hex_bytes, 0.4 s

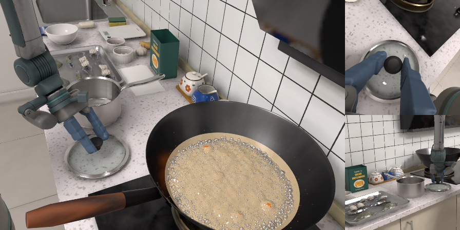R -186 558 569, 54 79 -30, -47 -1 -88, 39. Camera 1470, 4 61 79, 100 -6 0

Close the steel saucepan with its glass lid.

A1C6AC6CB89F7E774FAC6
